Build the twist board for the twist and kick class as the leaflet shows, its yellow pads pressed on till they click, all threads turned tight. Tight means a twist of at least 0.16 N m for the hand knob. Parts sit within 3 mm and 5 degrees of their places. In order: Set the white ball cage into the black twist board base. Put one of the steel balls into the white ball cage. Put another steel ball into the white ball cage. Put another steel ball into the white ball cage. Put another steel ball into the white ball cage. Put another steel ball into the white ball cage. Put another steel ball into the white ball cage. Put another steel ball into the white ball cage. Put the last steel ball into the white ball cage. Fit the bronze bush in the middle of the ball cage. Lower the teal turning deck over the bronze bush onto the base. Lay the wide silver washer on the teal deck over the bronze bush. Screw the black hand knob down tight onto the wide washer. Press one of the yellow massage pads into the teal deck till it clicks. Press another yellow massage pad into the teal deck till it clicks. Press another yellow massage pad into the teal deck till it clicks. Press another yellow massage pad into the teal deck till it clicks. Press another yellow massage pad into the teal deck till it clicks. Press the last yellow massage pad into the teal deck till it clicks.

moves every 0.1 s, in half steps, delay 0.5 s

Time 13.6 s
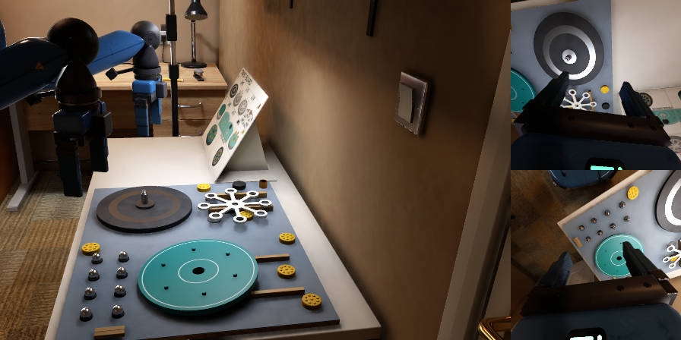C523 R432589441500600500511500599094e364555406 L434601551500600500511500599094e367558511

hold
B502504503
B506513512
R501500503 B511526523
B516539533
B519548541
B521554546
B522556548
B522554547
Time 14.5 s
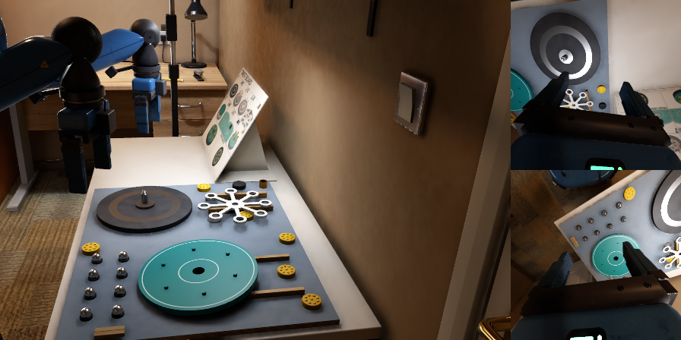C523 R433588445500600501508499600094e366555409 L433600556500600501508499600094e367558514

B519548543
B516540536
B512529527
B507517516
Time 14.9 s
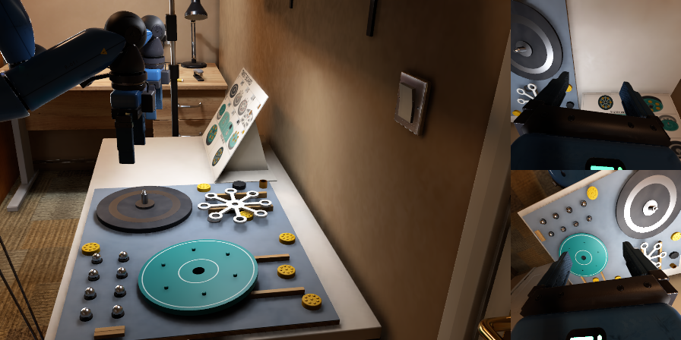C523 R443589483500600500495500600094e379555434 L429601593500600500495500600094e368558539

hold
hold
hold
hold
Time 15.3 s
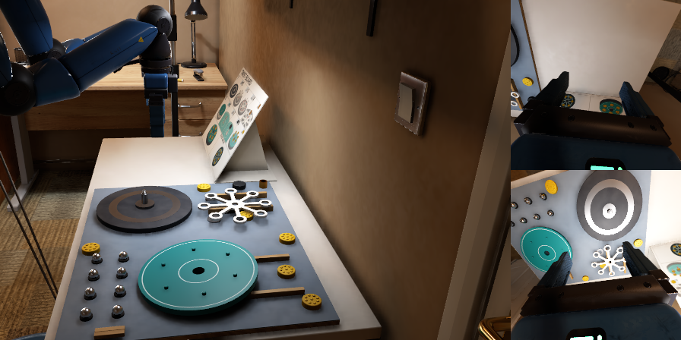C523 R447589519500600499483501599094e391555464 L419601626500600499483500599094e366558566

hold
hold
hold
hold
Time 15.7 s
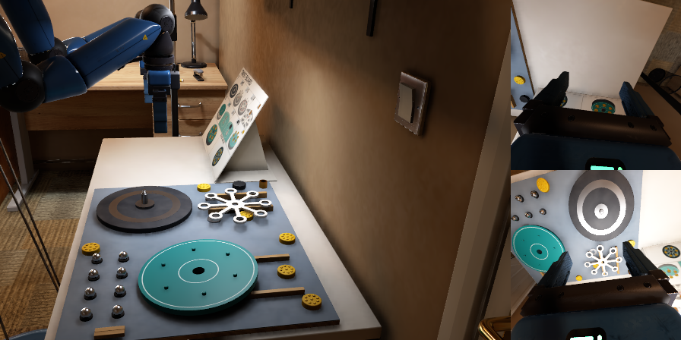C523 R447589524500600499481501598094e392555470 L417601630500600499481500598094e365558571

hold
hold
R510506499500500500460 L507496488501500498460
R526516506500500500460 L517496480501500494460
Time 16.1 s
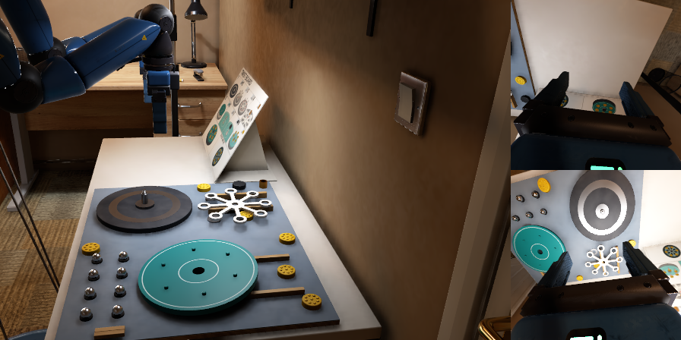C523 R447589523500600500481500598094e392555470 L417601629500600500481500598094e365558571

R550530513500500500460 L531494463503500488460
R570544516500498500460 L544490445503500483500
R581550515500498500460 L550486434502500480460
R587552514501500498460 L548484435502500480465
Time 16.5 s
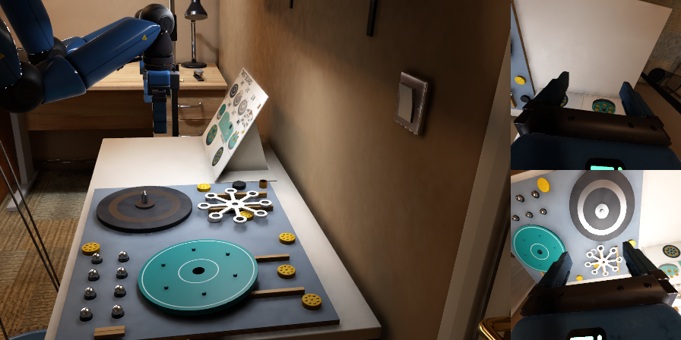C523 R447589523500600500481500598094e392555470 L417600629500600500481500598094e365558571

R584552515 L534488450504500486500
R575546514 L522494471502500492500
R556532512501498498500 L509498489500500496500
R534520509
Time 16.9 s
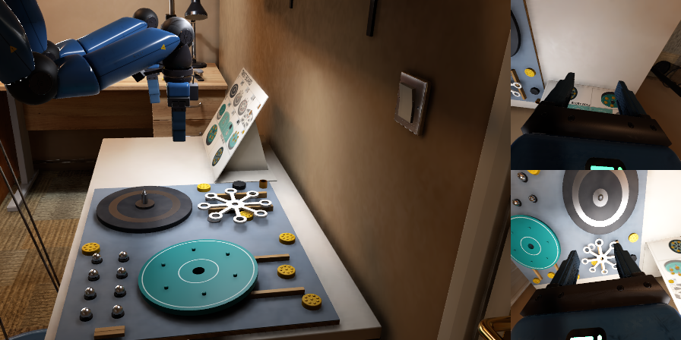C523 R459597526499600500480500598056e399552473 L425599619510599502481500598068e362560566

R516510505 L499500502
hold
hold
hold
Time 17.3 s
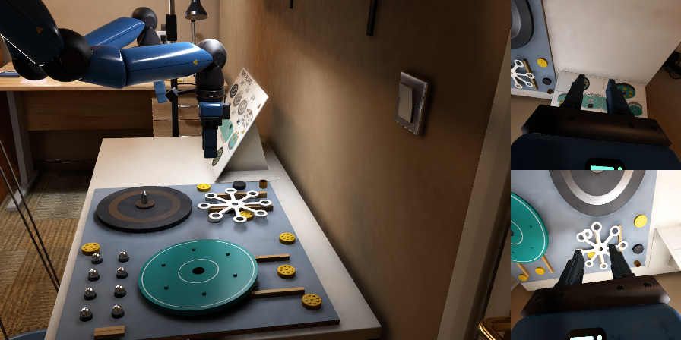C523 R477607528500600500480500598039e412542480 L432597610519598504481499598040e360561561

hold
R500504500 L500504500
R500514500e500514500 L500514500e500514500
R500526500e500530500 L498526499e500530500
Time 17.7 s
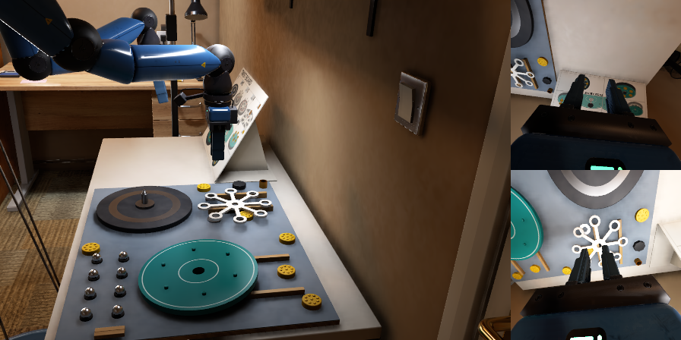C523 R480609529500600500480500598024e416537482 L432597610520598504481500598040e359561561

R500538500e500540500 L498538499e500540500
R500548500e502540501 L500548500e498542499
R500552500e502540501 L500552500e498542499
R500544500e502540501 L500544500e500540500
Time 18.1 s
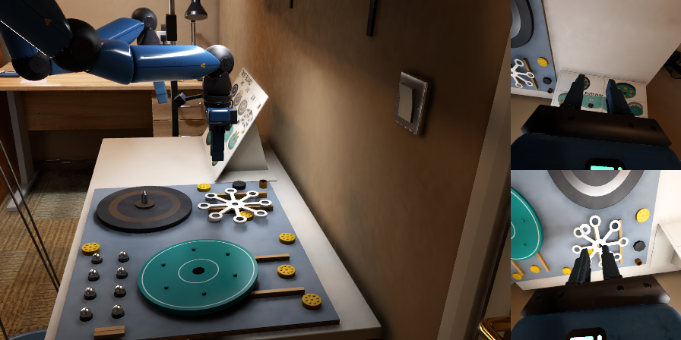C523 R480610529500600500480500598024e416537482 L432597610520598504481500598040e359561561

R500536500e500540500 L500538500e502540501
R500538500e500540500 L500538500e500540500
R500540500e500540500 L500538500e500540500
R500538500e500540500 L500538500e500540500
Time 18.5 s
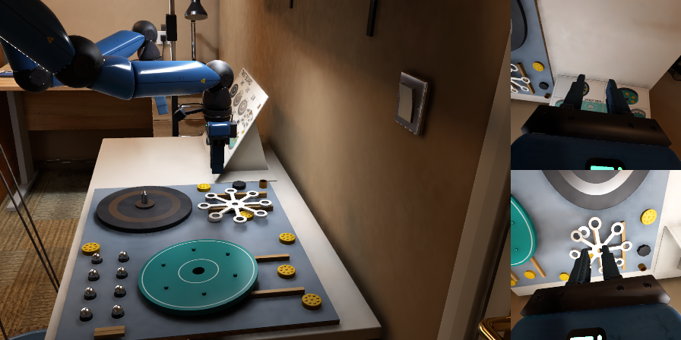C523 R480620529500600500480500598024e416545482 L432607610519598504481500598040e359569561

R500536500e498540499 L500538500e500540500
R500538500e498542499 L500538500e500540500
R500536500e498542499 L498536499e502540501
R498526499e497544498 L500526500e503540502
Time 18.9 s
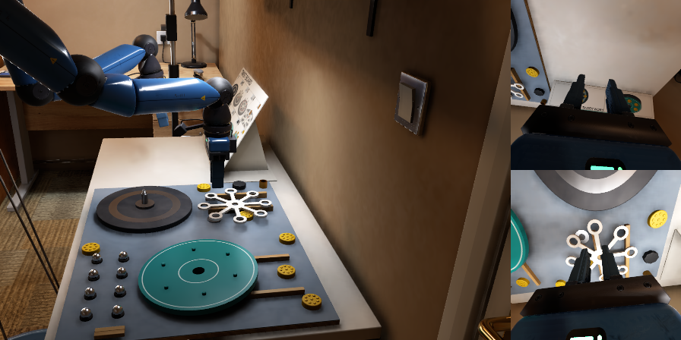C523 R480628529500600500480500598024e417554482 L432615610520598504481500598040e359578561

R498514499e498526499 L500512500e503524502
R500504500
hold
hold
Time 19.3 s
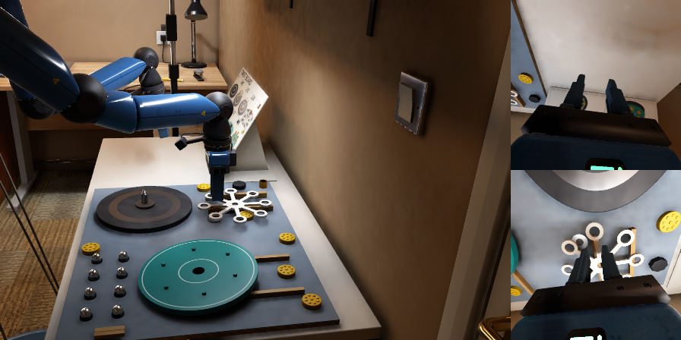C523 R480638529500600500480500598024e417563482 L432625610519598504481500598040e359587561

hold
R501506503
R501514505
R501516505
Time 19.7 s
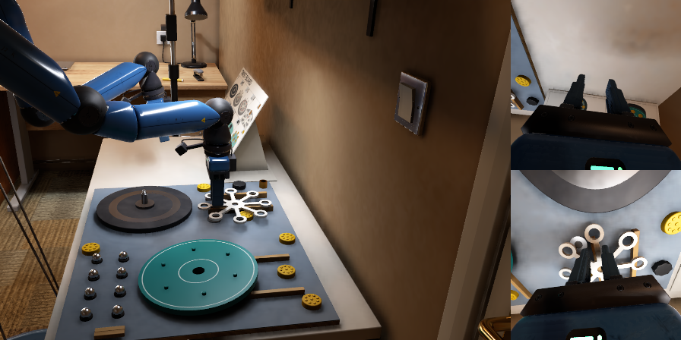C523 R480640529500600500480500598024e416569482 L432627610520598504481500598040e360593561

R501514503
R499510502
hold
R498500499502500501500
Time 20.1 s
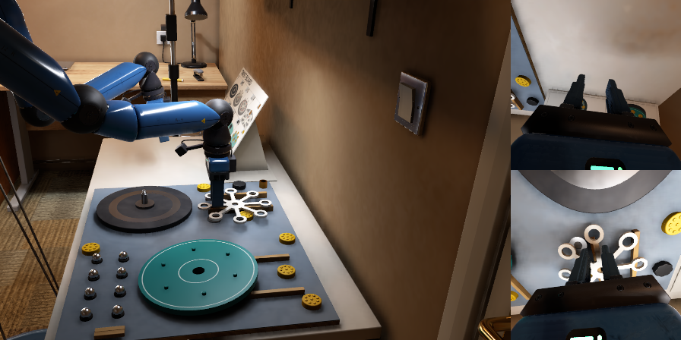C523 R480641530500600500480500598024e417568482 L432628610520598504481500598040e359592561

hold
hold
R500498500500500500476
hold
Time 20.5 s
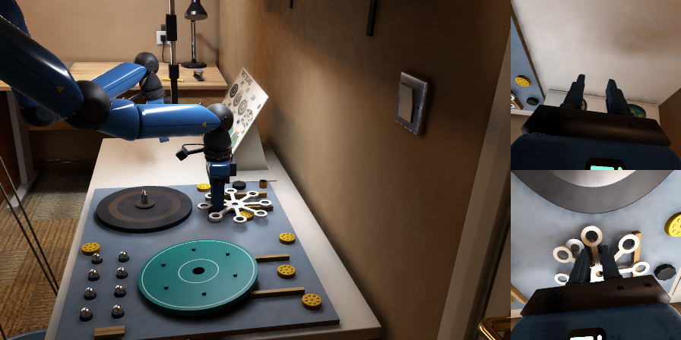C523 R480644530500600500480500598024e418566483 L432628610519598504481500598040e359592561

R500500500
hold
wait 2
R500498500
R497488501
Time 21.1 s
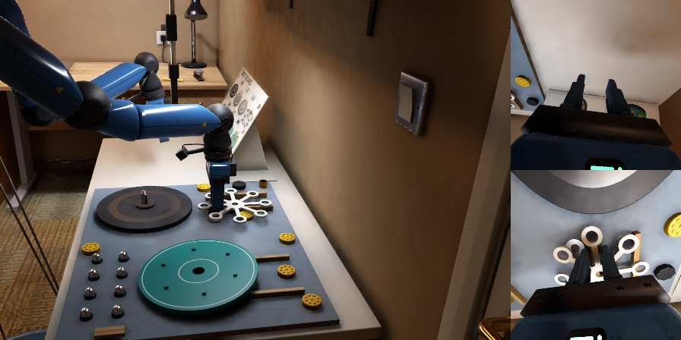C523 R480644530500600501480499598024e418567483 L432628610520598504481500598040e359592561

R491476499
R470466496
R447458495
R427460494
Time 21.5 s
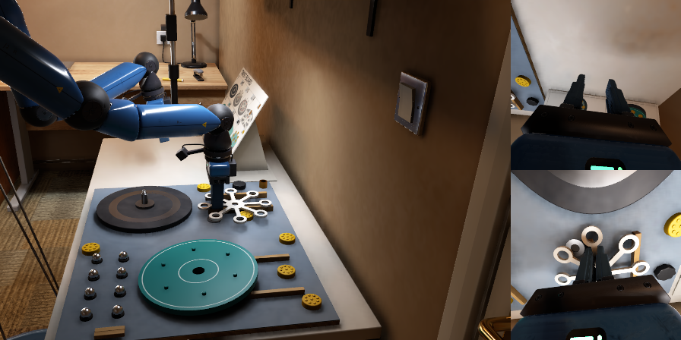C523 R480644530500600501480499598008e418567483 L432628610520598504481500598040e359592561

R411466494
R403474492
R400480492
R400484492
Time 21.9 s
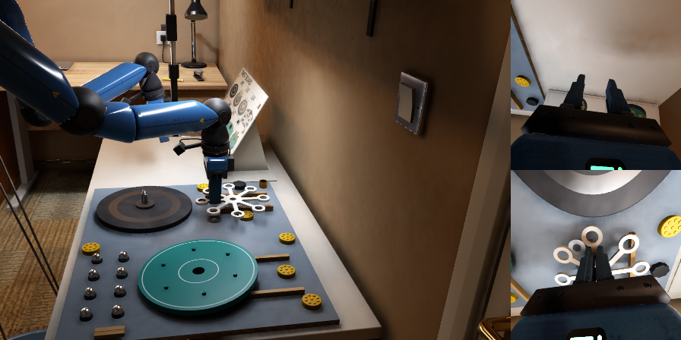C523 R477639530500600501480499598008e414571481 L432628610519598504481500598040e359592561

R402486493
R402488493
R404492494
R417500495
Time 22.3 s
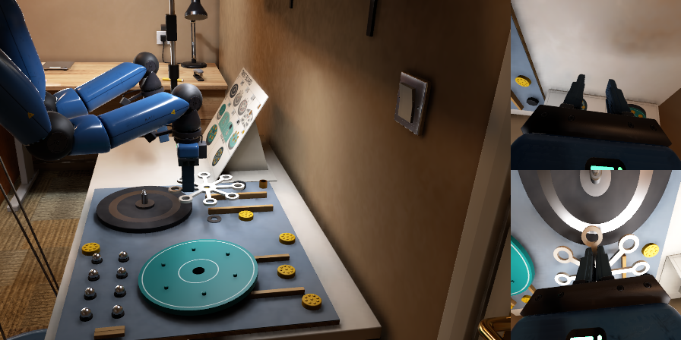C523 R459632529500600501480499598008e400582475 L432628610519598504481500598040e359592561

R436508495
R460516497
R479520499 L500500500
R491514499
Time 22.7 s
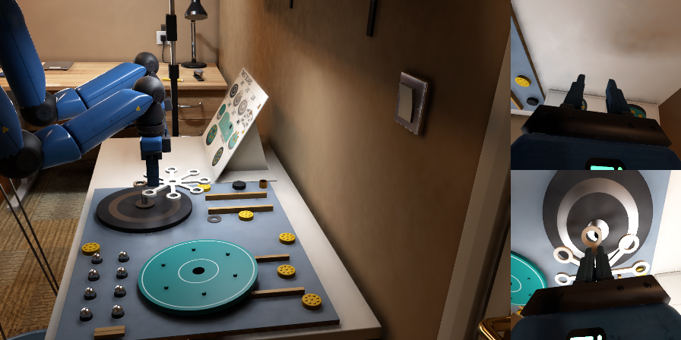C523 R437628527500600501480499598008e386589468 L432628610519598504481500598040e359592561

hold
hold
hold
hold
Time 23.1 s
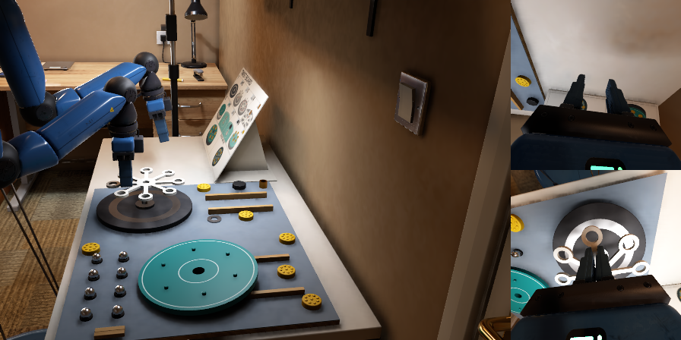C523 R424629526500600501480499598008e379591462 L432628610520598504481500598040e359592561

hold
R502498501
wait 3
R500510500
R500520500
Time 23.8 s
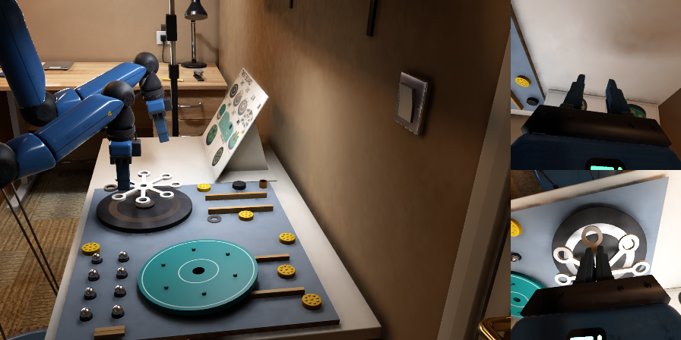C523 R422631526500600501480499598008e378592462 L432628610520598504481500598040e359592561

R498522499
R500522500
R500528500
R498534499
R498528499
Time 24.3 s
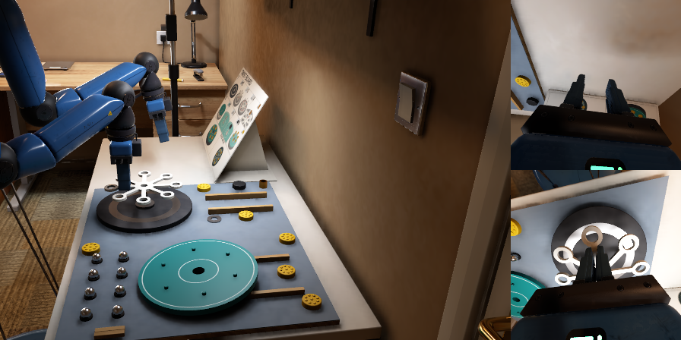C523 R422632526500600501480499598008e378592462 L432628610520598504481500598040e359592561

R500518500
R500508500
R500502500
hold
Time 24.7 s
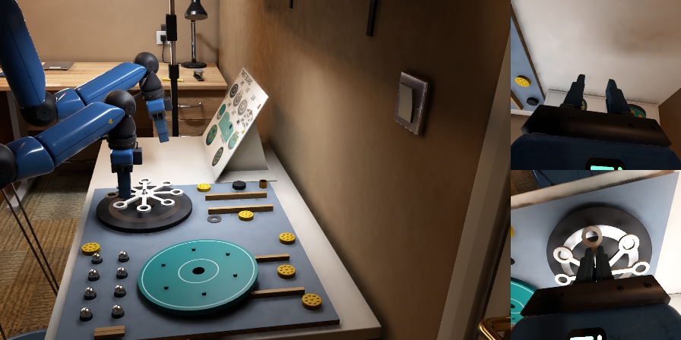C523 R422638526499600501480499598008e377592461 L432628610520598504481500598040e359592561

hold
R500502500500502500518
hold
hold
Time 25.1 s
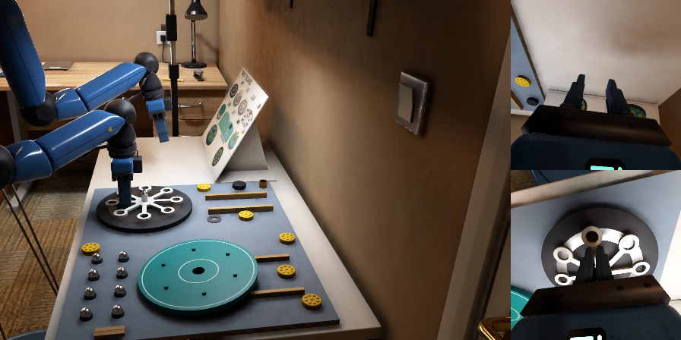C523 R422642526500600501480499598008e377592460 L432628610520598504481500598040e359592561

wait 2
R500498500
R499492497
R501482491
R502478473
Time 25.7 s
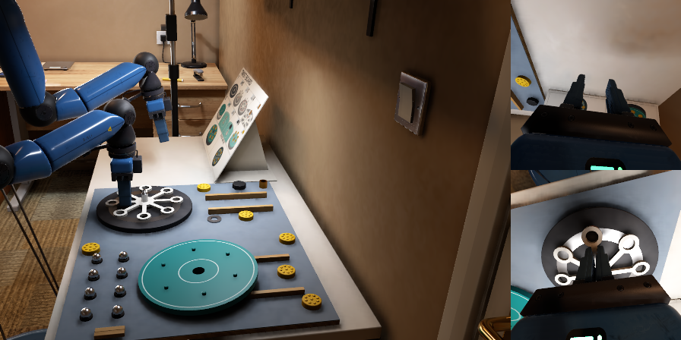C523 R422642526500600501481499598011e377592460 L432628610520598504481500598040e359592561

R504478446
R506484422
R507492405
R507496397
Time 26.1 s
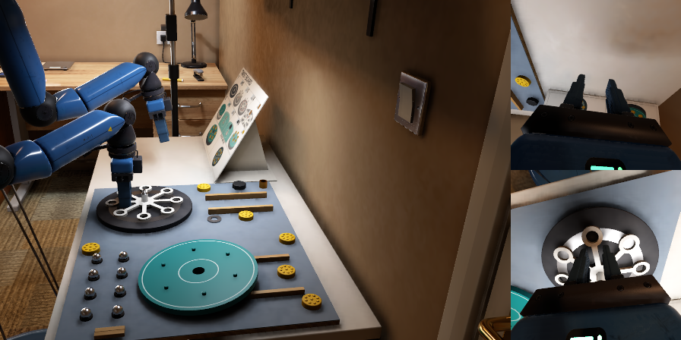C523 R422642526500600501481499598026e377592460 L432628610519598504481500598040e359592561

R508498396
R508500396
R508500396
R509500394
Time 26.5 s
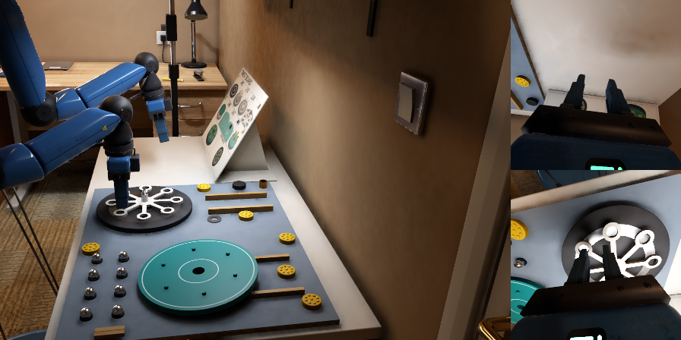C523 R423638515500600501481499598026e373593454 L432628610520598504481500598040e359592561

R509500394
R508498396
R511498395
R511500395
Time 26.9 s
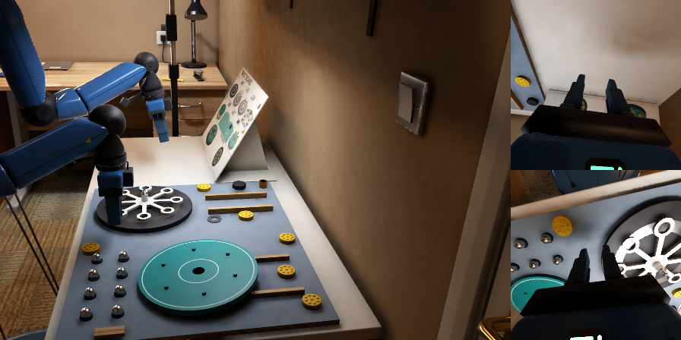C523 R425637495500600501481498598026e364594443 L432628610520598504481500598040e359592561

R509500394
R509500394
R509502394
R510506401
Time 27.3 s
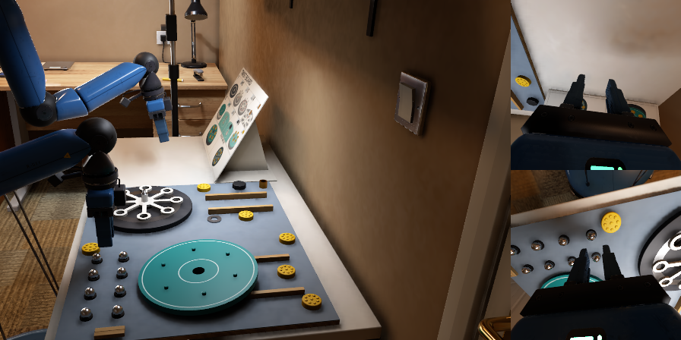C523 R426637472500600502481498598026e354593439 L432628610520598504481500598040e359592561

R509514415497498501500
R507520437
R505524464
R505518484
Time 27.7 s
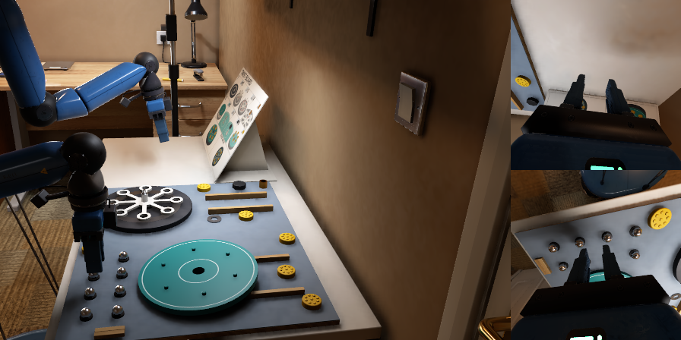C523 R428637446500600502481498598026e350593444 L432628610520598504481500598040e359592561

R500508496
hold
R500500500
hold
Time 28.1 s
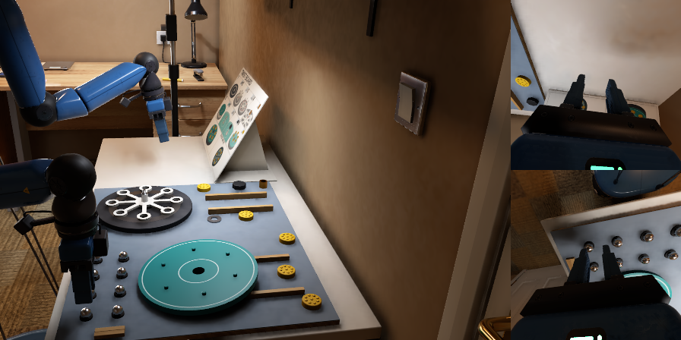C523 R430639427499600501480498598026e354593447 L432628610520598504481500598040e359592561

R503504499498500499507
R502512501
R500518500
R500520500
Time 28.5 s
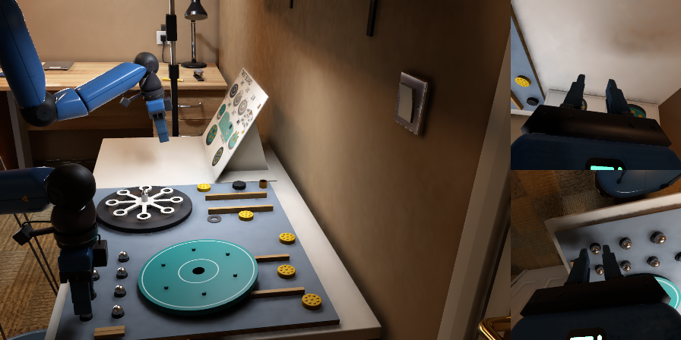C523 R430642425499600501480499598026e354594447 L432628610520598504481500598040e359592561

R501514498
R500506500
hold
hold
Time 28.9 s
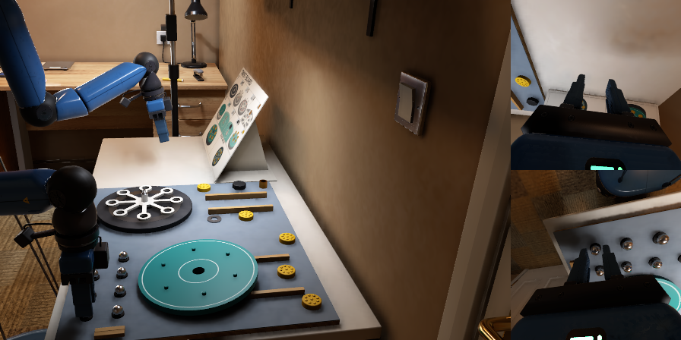C523 R430644426500600500480500598033e354594447 L432628610520598504481500598040e359592561

hold
R500500500499502497466
hold
R500498500500500500500
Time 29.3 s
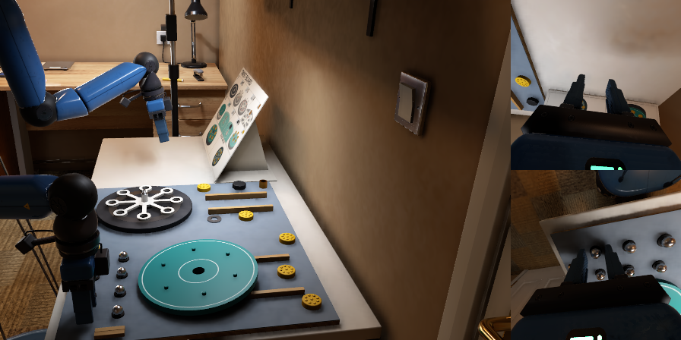C523 R431646425500600500480500598033e354593447 L432628610520598504481500598040e359592561

hold
R500500500
hold
hold
hold
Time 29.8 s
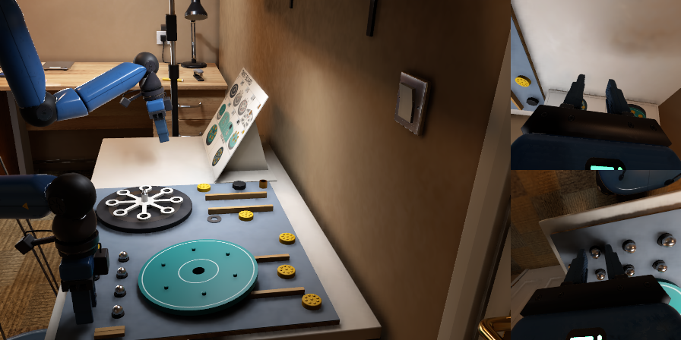C523 R431646425501600500481501598033e353593447 L432628610520598504481500598040e359592561

R499494502
R499482509
R501472531
R499466560
R500470583
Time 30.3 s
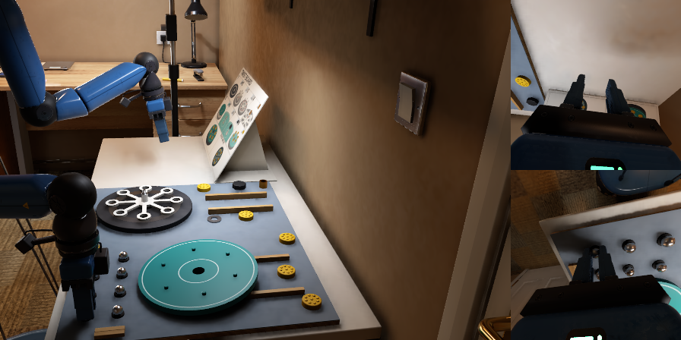C523 R431646425501600500480501598015e354593447 L432628610520598504481500598040e359592561

R499478599
R499484608
R500486611
R500488611
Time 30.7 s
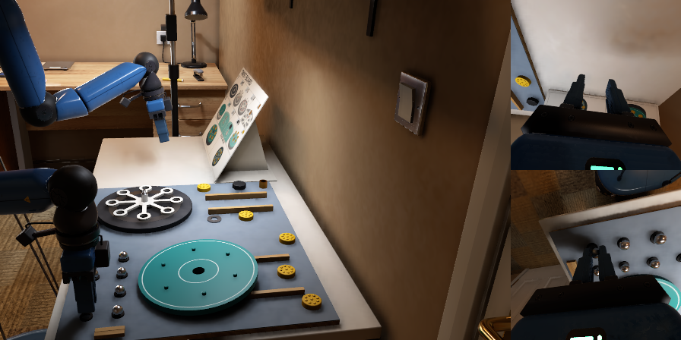C523 R431644427501600499480501598015e353593447 L432628610519598504481500598040e359592561

R498488613503500502500
R500488611
R500486611
R500486614
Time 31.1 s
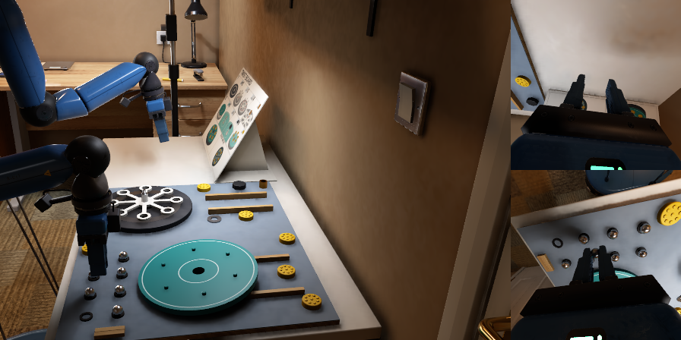C523 R431637449501600499480501598015e352593443 L432628610520598504481500598040e359592561

R500488614
R500488611
R500486611
R501486612
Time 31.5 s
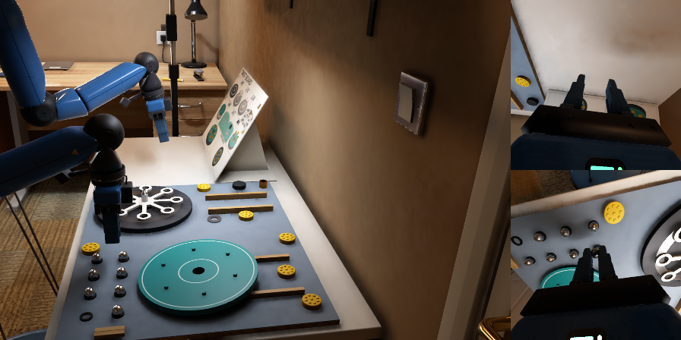C523 R430635474500600499480501598015e360594441 L432628610519598504481499598040e359592561

R501486612
R500488614
R500492614
R501500609
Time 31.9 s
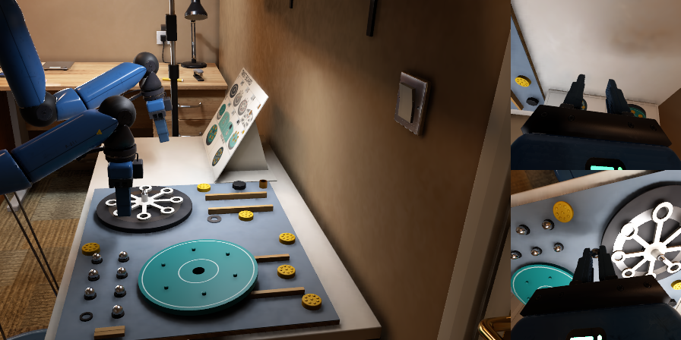C523 R430632498500600500480501598015e371594449 L432628610519598504481499598040e359592561

R501510600
R500524579
R499540553
R500544528
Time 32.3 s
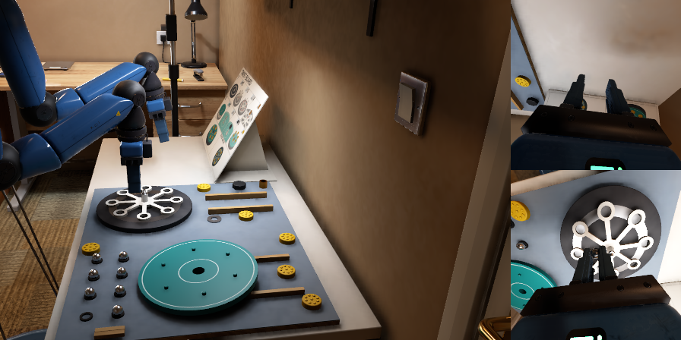C523 R430629523500600500480500598015e381591463 L432628610519598504481499598040e359592561

R501540510
R502528501
R501512498
R501502498
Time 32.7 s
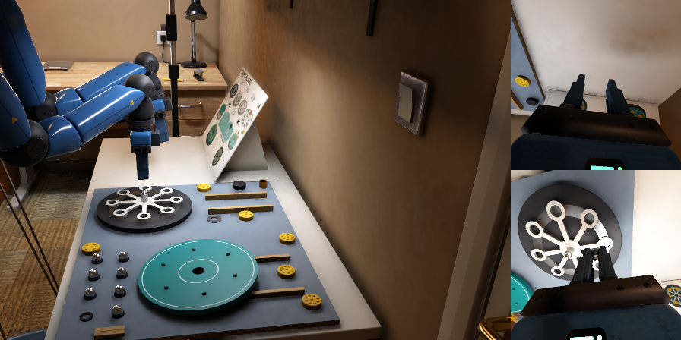C523 R430632545500600500480500598015e387585478 L432628610519598504481500598040e359592561

hold
hold
R500500500500500500519
hold
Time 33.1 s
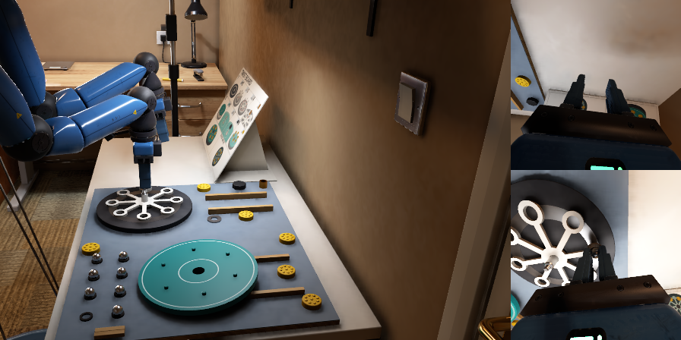C523 R430640548500600500480500598015e388584480 L432628610520598504481500598040e359592561

hold
hold
hold
hold
R500492500
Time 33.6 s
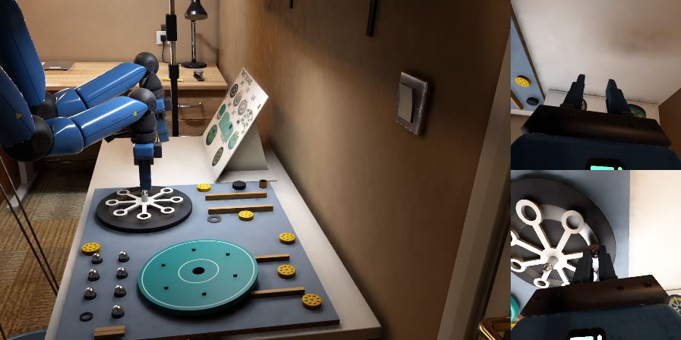C523 R430641548500600500480500598015e388584480 L432628610520598504481500598040e359592561

R499478497
R502466489
R504458474
R503460451
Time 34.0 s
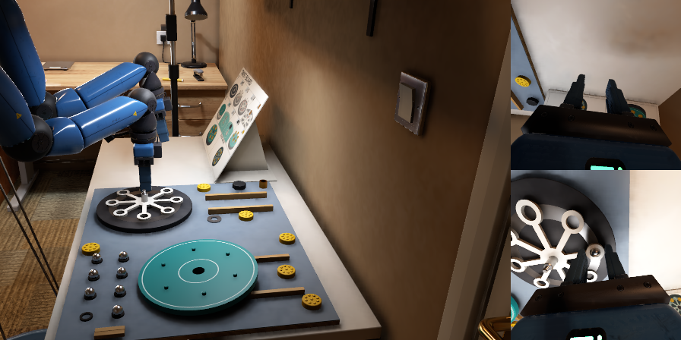C523 R430641548500600500480500598034e388584480 L432628610520598504481500598040e359592561

R507472425
R510484404
R511494395
R512502393
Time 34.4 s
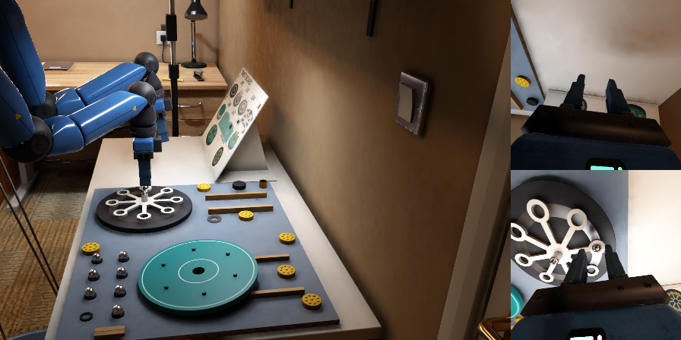C523 R430637547500600500480500598034e388584480 L432628610520598504481500598040e359592561

R512508393
R512510393
R512508393
R512508393
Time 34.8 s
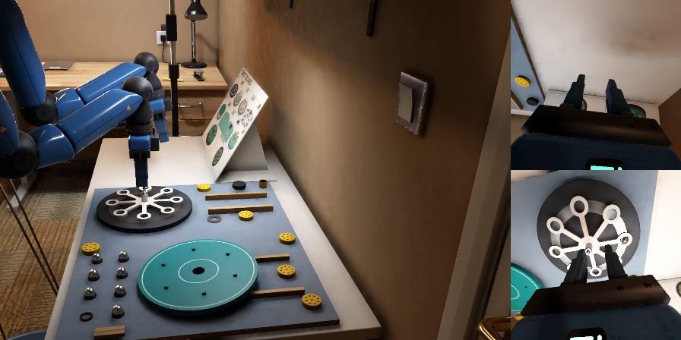C523 R432630529500600501480499598034e385588469 L432628610520598504481500598040e359592561

R512510393
R514510394
R515510393
R512508393
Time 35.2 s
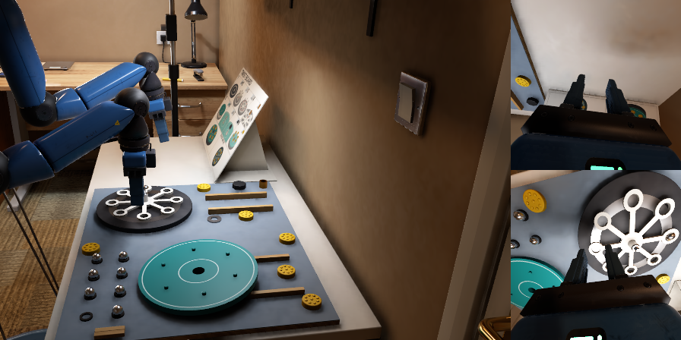C523 R435631506500600501480499598034e378593455 L432628610520598504481500598040e359592561

R512508393
R515510393
R515510393
R515510393
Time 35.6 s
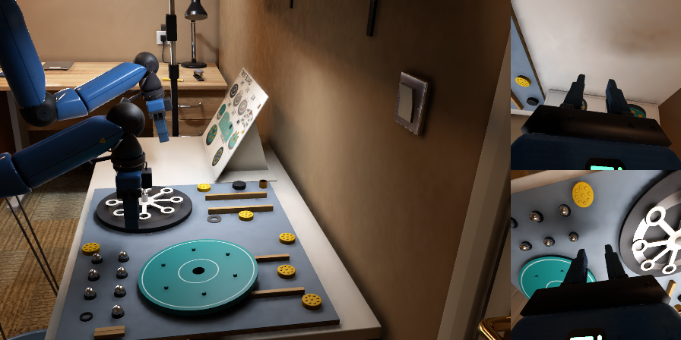C523 R438633482500600501480499598034e370594446 L432628610520598504481500598040e359592561

R513510392
R512512398
R512518409
R510522432
